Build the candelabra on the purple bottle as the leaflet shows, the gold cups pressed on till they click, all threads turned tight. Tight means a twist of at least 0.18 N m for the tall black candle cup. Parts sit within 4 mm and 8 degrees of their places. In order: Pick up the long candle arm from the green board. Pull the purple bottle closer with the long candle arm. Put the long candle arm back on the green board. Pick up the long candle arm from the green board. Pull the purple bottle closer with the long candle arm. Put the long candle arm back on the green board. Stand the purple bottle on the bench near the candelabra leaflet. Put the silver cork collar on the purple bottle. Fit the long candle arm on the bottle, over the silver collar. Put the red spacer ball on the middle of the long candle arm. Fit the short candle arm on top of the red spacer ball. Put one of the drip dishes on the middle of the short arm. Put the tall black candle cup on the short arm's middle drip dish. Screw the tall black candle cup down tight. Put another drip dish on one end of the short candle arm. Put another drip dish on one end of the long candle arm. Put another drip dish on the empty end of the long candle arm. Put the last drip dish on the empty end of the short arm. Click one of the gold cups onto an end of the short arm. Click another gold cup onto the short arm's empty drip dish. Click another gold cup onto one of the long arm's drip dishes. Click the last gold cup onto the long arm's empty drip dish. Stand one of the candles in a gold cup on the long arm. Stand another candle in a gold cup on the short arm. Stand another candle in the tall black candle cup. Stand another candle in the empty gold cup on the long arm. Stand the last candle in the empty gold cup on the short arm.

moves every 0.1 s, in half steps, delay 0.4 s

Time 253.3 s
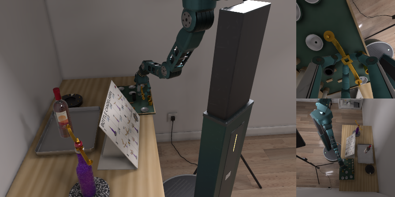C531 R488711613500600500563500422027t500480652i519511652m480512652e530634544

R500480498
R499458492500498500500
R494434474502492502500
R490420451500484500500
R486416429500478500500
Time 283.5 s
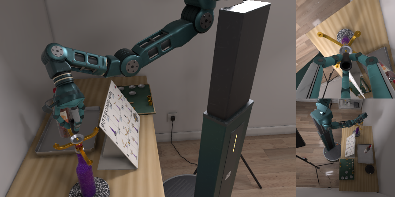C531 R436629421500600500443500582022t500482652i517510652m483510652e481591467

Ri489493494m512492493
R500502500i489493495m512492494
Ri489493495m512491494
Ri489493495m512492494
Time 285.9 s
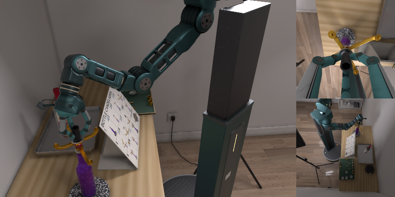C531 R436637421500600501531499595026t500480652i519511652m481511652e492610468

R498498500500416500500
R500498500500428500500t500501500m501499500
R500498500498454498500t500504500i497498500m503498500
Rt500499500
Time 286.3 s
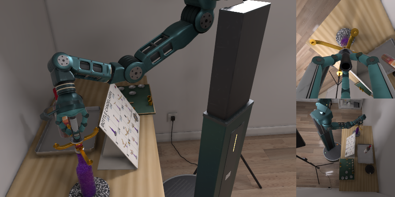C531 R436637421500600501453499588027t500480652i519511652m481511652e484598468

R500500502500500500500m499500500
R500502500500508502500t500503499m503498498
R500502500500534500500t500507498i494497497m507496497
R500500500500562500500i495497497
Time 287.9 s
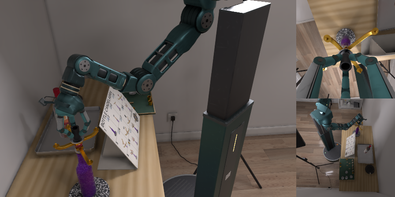C531 R436637422501600500564500577022t500482652i517510652m482510652e494611468

R500500502500384498500t500499500i500500499
R500498500498384498500t500499500
R500498500498388498500t500499500
R500498498498404498500t500499500i500500501
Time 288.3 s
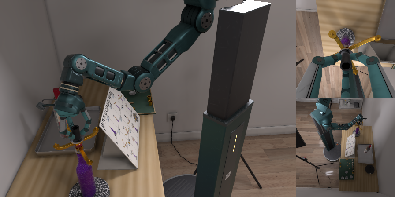C531 R436637421500600501529499596027t500479652i519511652m481511652e492610468

R498500500500418500500t500499500
R498500500500430500500t500503500m502499500
R500498500500458500500t500505500i496498500m504498500
R502498500t500505500
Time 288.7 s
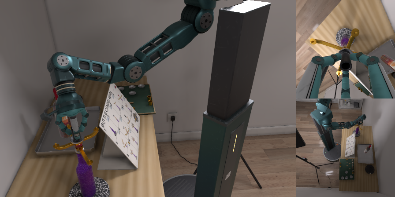C531 R436637421500600501451499587028t500478652i519511651m480512652e484598468

R502500500500502500500t500500499i496498500m499500500
R500500500500510500500t500502499i498499499m502499499
R500502500500534500500t500506498i494497497m507496497
R500502502500562500500t500508498i492496496m510494496
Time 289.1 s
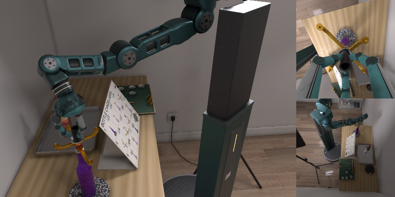C531 R436637421500600501421500562025t500480653i517510652m481511653e479582465

R500500502500582500500t500507497
R500500502500598500500t500507497i492495496m510494495
R502500502500610500500t500508496i491495495m511493494
R502500502500614502500t500509496i490494495
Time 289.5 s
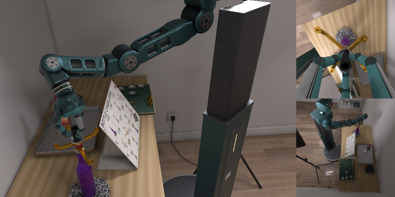C531 R436637421500600501432499573023t500482652i516509652m481511653e480586466

R502500500500614502500
R504500500500614502500
R504500500500600500500
R502500498500560500500
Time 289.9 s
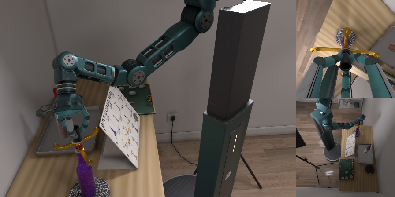C531 R436637421501600501497499600022t500482652i516509652m482510652e486603469

hold
hold
R504500498t500508497i491495496m510494496
R504500498502488500500t500504498i496498498m505497498
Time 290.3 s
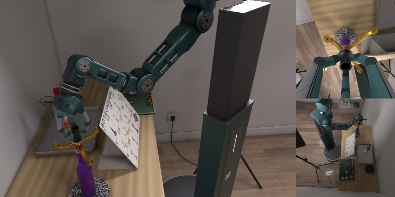C531 R436637422501600500565500576021t500482652i516509652m482510652e494612468

R504500498502450500500t500499500i501500500m499500500
R504500498500410498500
R502500500500388498500t500499500i501500500m498501500
R500500500500382498500t500498500i501500500m497501500
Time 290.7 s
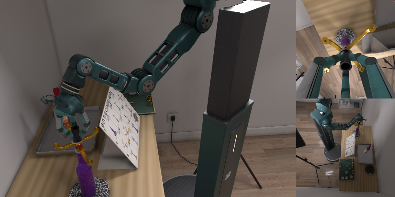C531 R436637422500600500567500574022t500482652i516509652m482510652e495612467

R500500500498382498500i500500499m499501500
R500498500498386498500i500500499
R500498500498402500500
R500498500498418500500
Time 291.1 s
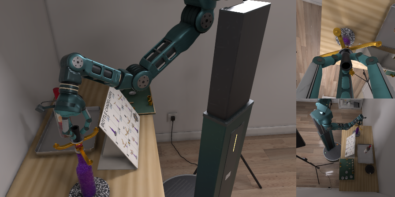C531 R436637421500600501511499599026t500480653i519511653m481511652e490608469

R500500500500428500500t500502500m501499500
R500498500500452500500t500505500i497498501m504498501
Rt500505500m504498501
R500500500500500498500t500505500i496498501m500500499
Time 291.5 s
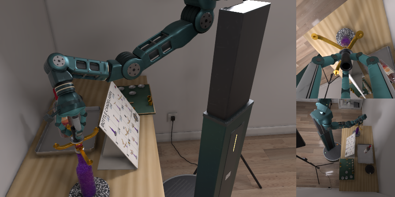C531 R436637421500600501440500580028t500478653i519511652m480511652e483594467

R500500500500506500500t500503499i498499499m504498498
R498502500500530500500t500505497i493496496m509495496
R500502500500558500500t500507496i492495495m511494496
R500500502500576500500
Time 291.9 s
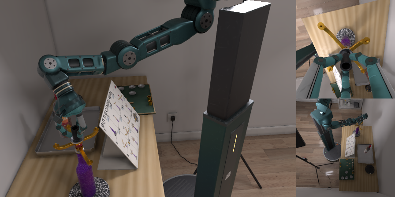C531 R436636421500600500420500560024t500482653i518510653m481511654e479582465

R500500502500592500500t500508496i491495495m511494495
R500500502500606502500t500506497i492496496m509495496
R502500502500614502500t500507497
R502500502500616500500t500508497i491495496m510494496
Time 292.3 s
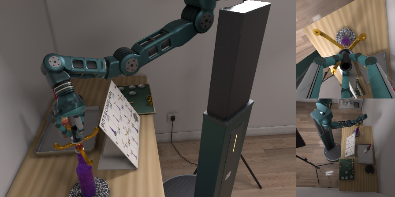C531 R436637421500600500439500580022t500482652i517510652m482510653e481590466

R502500500500616500500t500509496i490494495m511494495
R502500500500610500500t500507497i491495496m509495496
R504500500500572502500t500503499i497498499m504498499
R504500500502522502500t500499500i501500500m499500500
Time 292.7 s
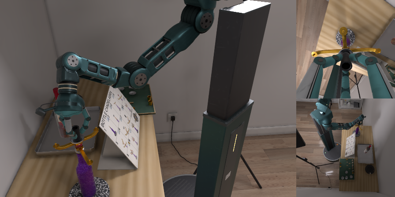C531 R436637421500600501510499599022t500482652i517510652m483510653e488606469

R504500500502462500500t500499500i501501500m499501500
R502500500502414498500t500498500i501501500m498501500
R500500502500388500500t500498500i501501500m497502500
R500500502500384500500t500498499i501501499m498501500
